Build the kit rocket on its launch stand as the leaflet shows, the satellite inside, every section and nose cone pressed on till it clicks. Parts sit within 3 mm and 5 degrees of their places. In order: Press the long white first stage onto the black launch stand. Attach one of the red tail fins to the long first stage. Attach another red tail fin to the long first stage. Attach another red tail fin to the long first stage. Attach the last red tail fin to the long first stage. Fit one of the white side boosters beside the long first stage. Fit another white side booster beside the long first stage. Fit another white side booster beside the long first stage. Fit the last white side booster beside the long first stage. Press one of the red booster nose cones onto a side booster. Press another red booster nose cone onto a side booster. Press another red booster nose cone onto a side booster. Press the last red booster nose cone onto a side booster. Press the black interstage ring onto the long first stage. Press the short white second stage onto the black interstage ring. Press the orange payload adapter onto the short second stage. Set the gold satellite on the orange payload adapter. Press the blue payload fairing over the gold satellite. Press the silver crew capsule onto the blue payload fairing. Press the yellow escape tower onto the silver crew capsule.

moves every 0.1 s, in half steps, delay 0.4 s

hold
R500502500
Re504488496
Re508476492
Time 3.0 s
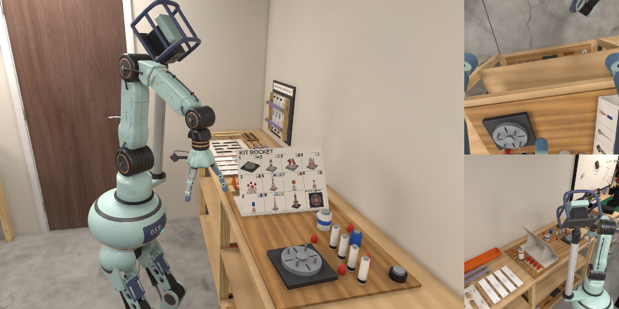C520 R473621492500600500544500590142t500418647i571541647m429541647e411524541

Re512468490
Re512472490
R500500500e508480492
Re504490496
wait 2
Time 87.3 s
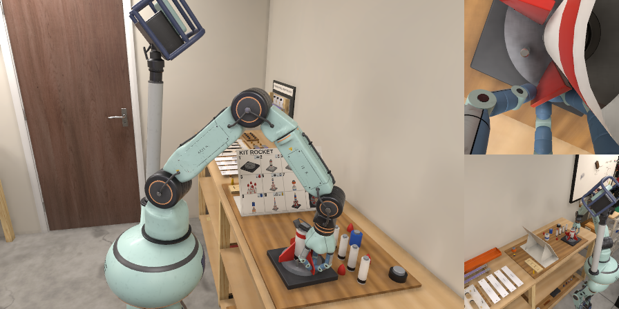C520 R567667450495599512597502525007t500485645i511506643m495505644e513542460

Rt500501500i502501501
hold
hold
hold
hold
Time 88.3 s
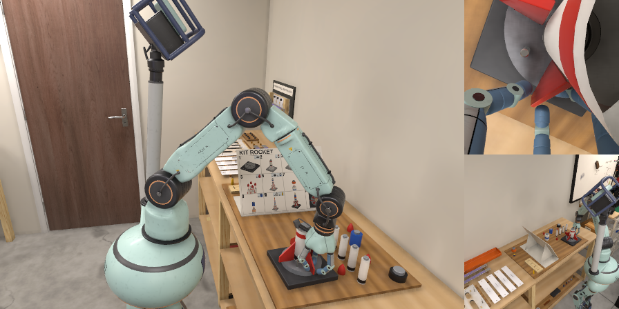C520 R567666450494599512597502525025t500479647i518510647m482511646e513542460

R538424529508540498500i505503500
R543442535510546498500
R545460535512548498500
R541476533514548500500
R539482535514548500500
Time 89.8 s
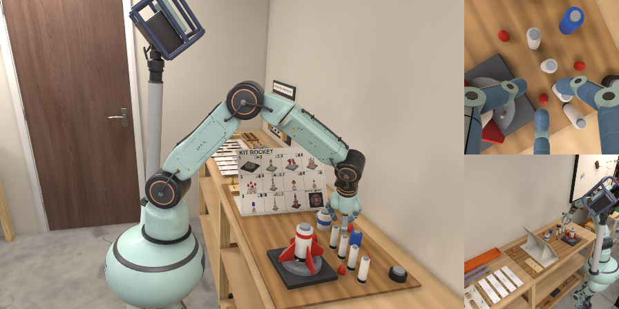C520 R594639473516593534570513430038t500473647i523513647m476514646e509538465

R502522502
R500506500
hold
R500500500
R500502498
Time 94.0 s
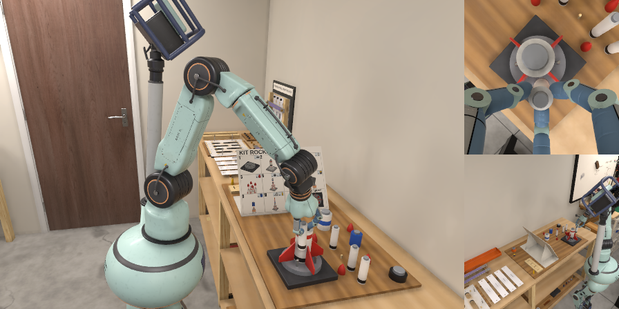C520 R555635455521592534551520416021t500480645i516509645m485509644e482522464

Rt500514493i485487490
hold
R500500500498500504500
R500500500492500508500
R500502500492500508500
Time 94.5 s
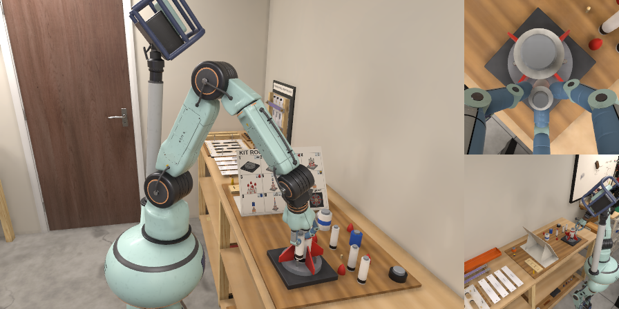C520 R555643456521591535551520416021t500480645i516509645m485509644e487525462

R500506500496500504500
R498510498
R498512500m513491492
R500512500
R500512500
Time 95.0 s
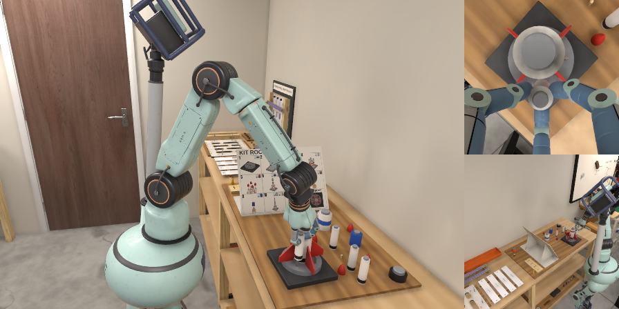C520 R555643455517594531550519415021t500480645i516509645m486509644e488525463

R500512500
R500512500
R500510500
R500510500
R500512500
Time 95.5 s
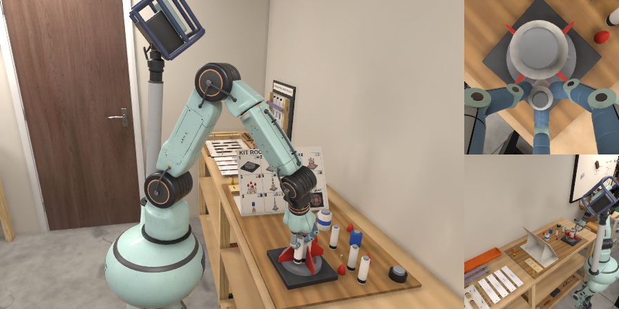C520 R555647455517594531550519416021t500480645i516509645m485508644e489526462

R500512500
R500512500
R500510500
R500510500
hold
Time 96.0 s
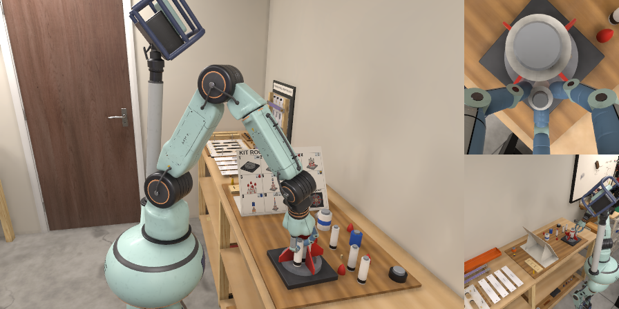C520 R555650455517594531550519416021t500480645i516509645m485508644e491527461

R500500500
hold
hold
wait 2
Ri486487491m513491492
Rt500513494i487489492m512492493
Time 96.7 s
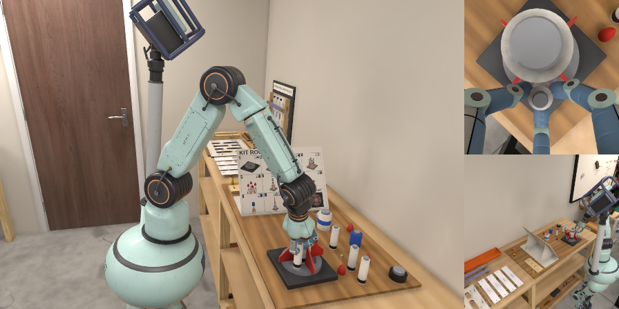C520 R555652455517594531550519415021t500480645i516508645m485508644e493528460

Rt500506498i494495497m505496497
Rt500499500i500501500m499500500
Rt500498500i502501500m498501500
Rt500496500i504502500m496502500
Rt500494500i507504500m493504501
Rt500493501i507505501m492505502
Rt500496501
hold
Ri501501501
Rm499501501
Rm499501501
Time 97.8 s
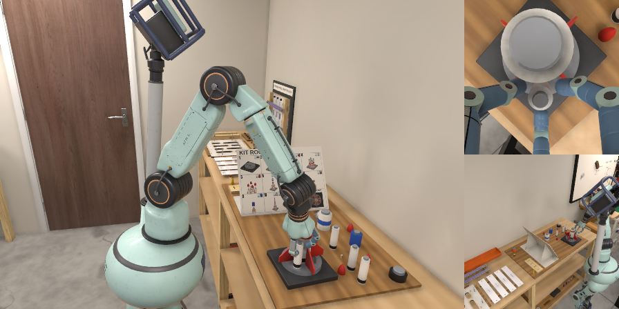C520 R555652455517594531550519415038t500472646i524513645m477513645e493528460

Rt500499500
hold
R500484500
R500462500
R502438500498500500500
R508420500496498500500t500502500i498499500m502499500
R530408498490494500500t500503499i496498499m504497499
R558412493486492502500t500501500i499499500m501499500
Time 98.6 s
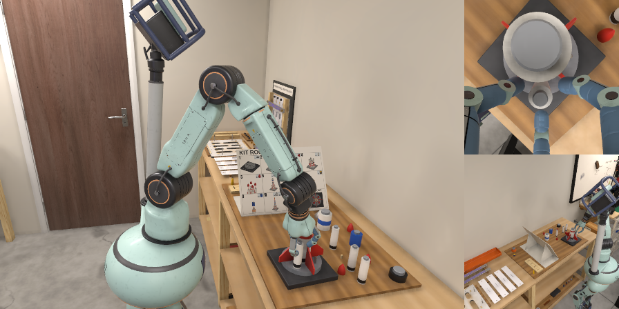C520 R555649455517594531550519416043t500470647i525515647m475515647e492527461

R588438489478488502500t500504499i495497498m506497498
R612476488472484502500t500500501i500500501m500501500
R620512488470482502500t500501500
R618536488468480501500i502501501m498501501
R610552488470482502500
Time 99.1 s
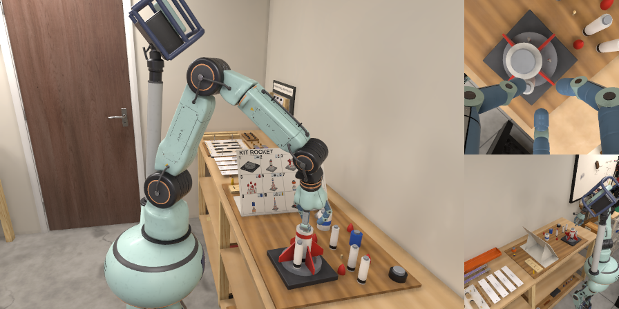C520 R564627454516596523554511417038t500472646i523513646m477513646e484523466

R600562490474486502500
R582566491480490502500
R564564493488492500500
R540558495492494500500
R518552496
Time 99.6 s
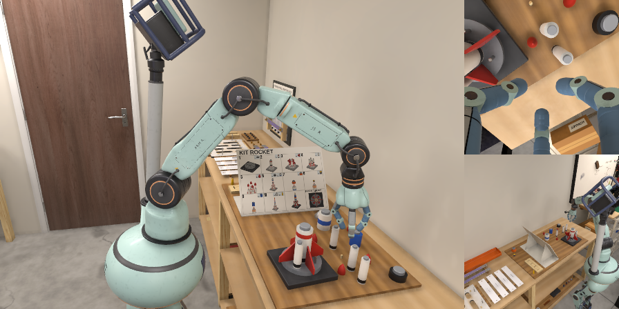C520 R595634451512599498567490427037t500474646i523513647m477514647e506535466

R504534498
R500514500
hold
hold
R500512502
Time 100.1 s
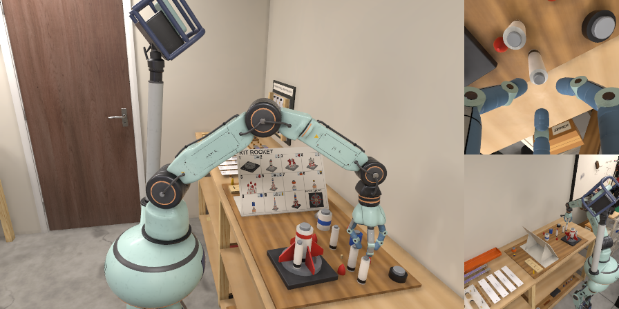C520 R607649449511599489571485431037t500474646i523513647m477513647e522550466

R502526504498498500500
R502536504
R500540502
R500534500t500504499i494496498m506496498
R500528500t500502500i498499500m502499500
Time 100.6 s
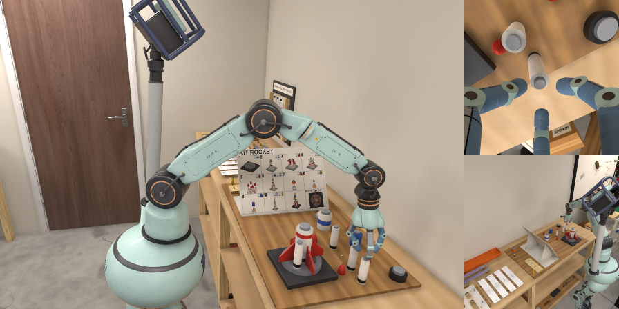C520 R607651450511599489571485432037t500474646i523513647m477513647e523551466

R500516500t500505498i492496497m508496497
Rt500499501i501501501m499501501
Rt500499501
Rt500502502i499499502m501499502
hold
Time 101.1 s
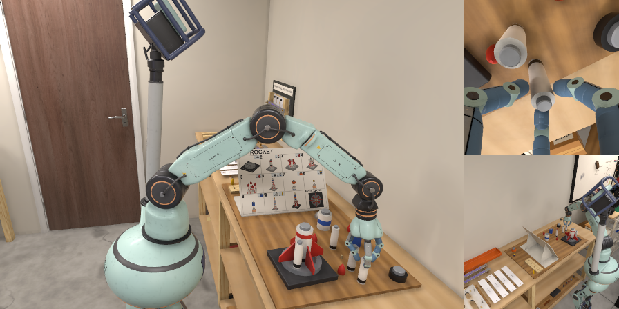C520 R607660450511599489572484432031t500476646i520512646m480512646e526555466

Rt500505500i496497500m504497500
Rt500503499i497498499m503498499
Rt500508496i490494495m510494495
Rt500514493i482490490m517490490
Rt500517492i478488487m522488487
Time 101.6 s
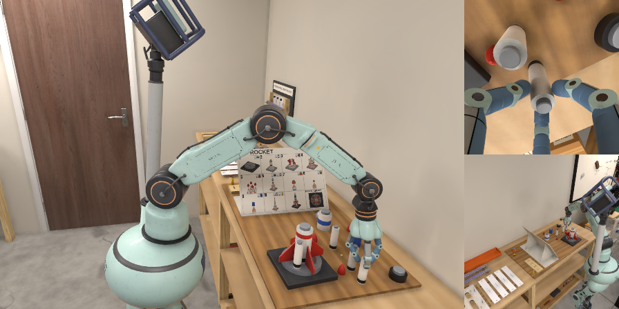C520 R607660450511599489572484432026t500479647i518510647m482510647e526555466

hold
Rm521489488
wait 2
R500480500
R498458500
R486438500502500502500
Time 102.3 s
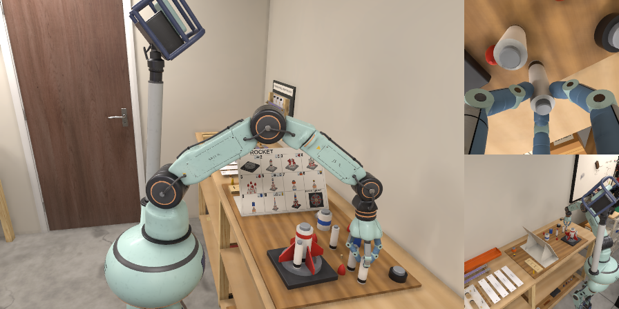C520 R607660450511599489572484432020t500482646i516509646m485509646e526555466

R470428500504500506500
R452418503504498508500
R434412507504498510500
R422414509506496510500
R416418509506496512500
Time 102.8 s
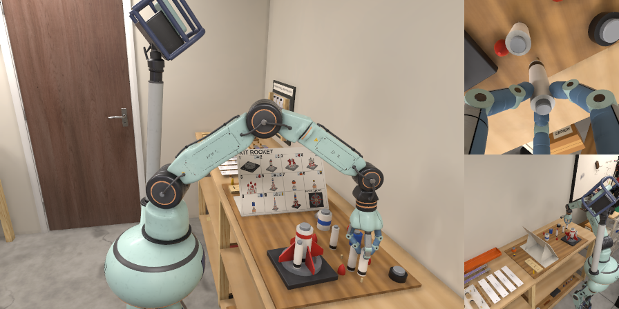C520 R605650450510599490572485432020t500482646i516509646m485509646e523551467

R414422509506494512500
R410424513506492512500
R406430518506492510500
R404436524504492508500
R399454532502490504500
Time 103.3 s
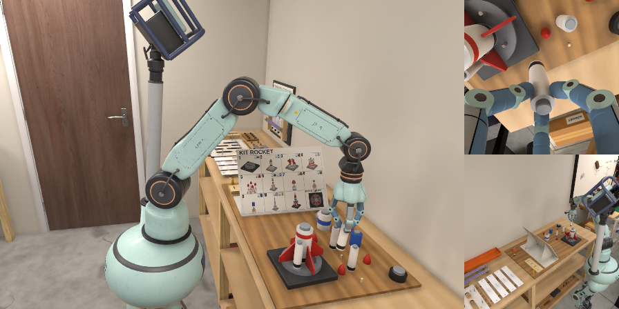C520 R585628452502600494575494434020t500482646i516509646m485509646e506535468

R397476542500488502500
R417520553498488494500
R447562559494488486500
R475588554494490484500
R495594540496492486500
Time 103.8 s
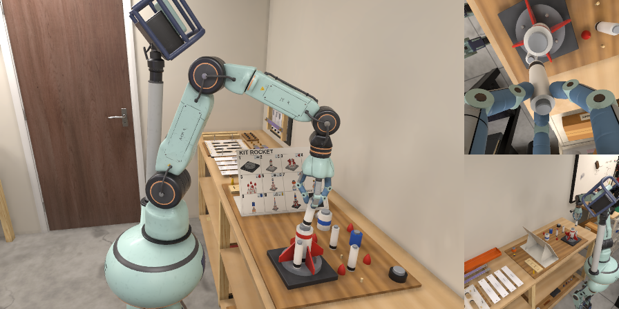C520 R559612458497600497580500441020t500482646i516509646m485509646e483522471

R504588524498494490500
R504574514498498494500
R502562508
R502548504
R500528500
